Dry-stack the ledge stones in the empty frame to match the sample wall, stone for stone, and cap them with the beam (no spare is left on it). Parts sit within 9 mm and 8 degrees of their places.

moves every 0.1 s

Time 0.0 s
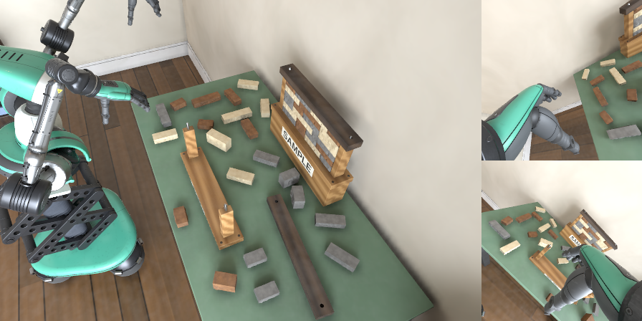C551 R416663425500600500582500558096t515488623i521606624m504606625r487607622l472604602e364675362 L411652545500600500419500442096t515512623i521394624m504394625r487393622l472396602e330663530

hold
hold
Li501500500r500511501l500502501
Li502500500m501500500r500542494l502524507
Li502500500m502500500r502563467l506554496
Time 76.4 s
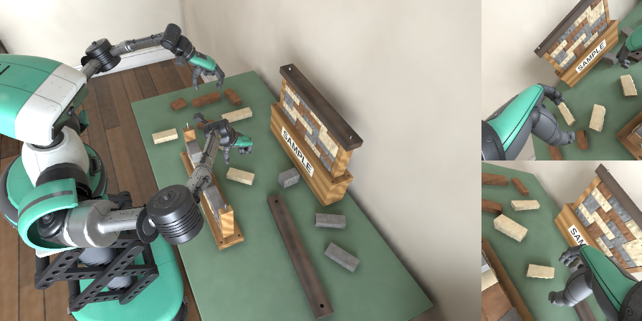C551 R497716430494600493568509573065t515507625i524586625m506587626r490540566l479539560e468647333 L471687489498600499402498481064t515493624i524414626m507414626r490460565l478461559e373671512

R480510548500497500500e501502545 L472513544500503499500
R481510548499497501500 L472516542501503499500
R481511548499498501500 L478518539501503499500
R482512548500498501500 L486520536500503499500
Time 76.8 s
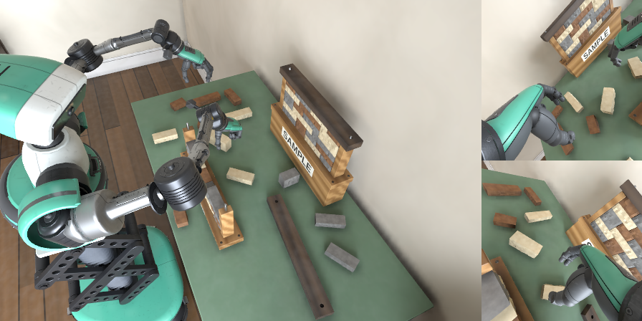C551 R488721451493599491565511576065t515507625i524586625m506587626r490540566l479539560e468650354 L460694508500600500401500486064t515493624i524414626m507414626r490460565l478461559e356673514

R483514547500498500500e490513547 L492518531
R484515547499498500500e485514549 L496513525500501500500
R485517546499497500500e484523546 L498507514
R486520543500497500500e485536540
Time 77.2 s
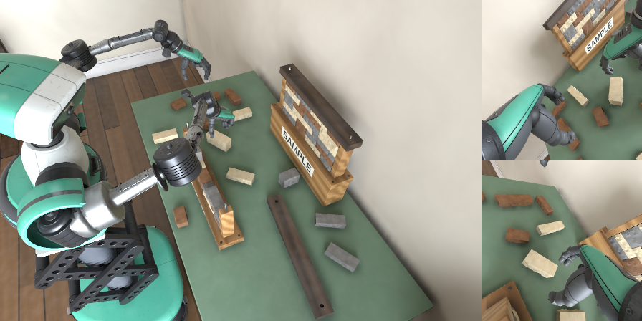C551 R481727472493599489562513578065t515507625i524586625m506587626r490540566l479539560e462657374 L457699518501600500401501488064t515493624i524414626m507414626r490460566l478461559e351673514

R490522531500498500500e488538529
R496519518e491528517
R499513507
R500504502501500500500
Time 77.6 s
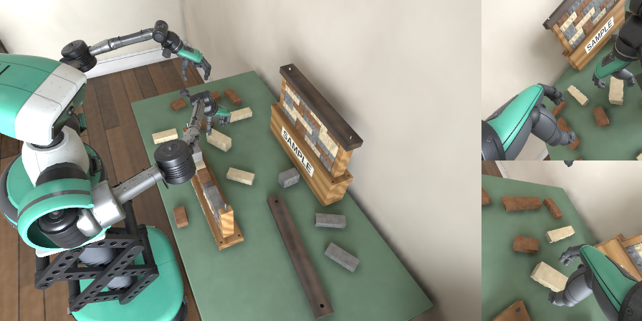C551 R478735481492599488560514579065t515507625i524586625m506587626r490540566l479539560e458670383 L457700518501600500401501488064t515493624i524414626m507414626r490460566l478461559e351674514

hold
hold
hold
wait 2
R501499499
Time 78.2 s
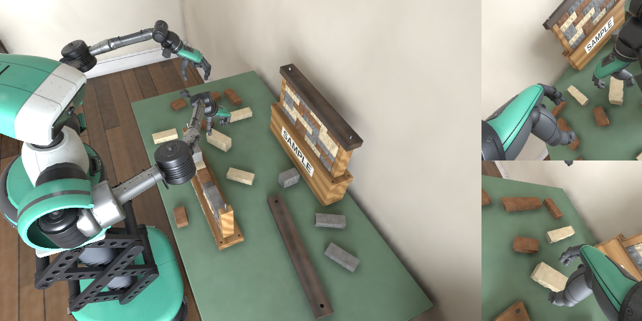C551 R478736481492599489560513579065t515507625i524586625m506587626r490540566l479539560e458670383 L457700518501600500401501488064t515493624i524414626m507414626r490460566l478461559e351674514

hold
hold
hold
R500508500t500504500i500494501m500495500e500509500
R501517499500499500500e500518500
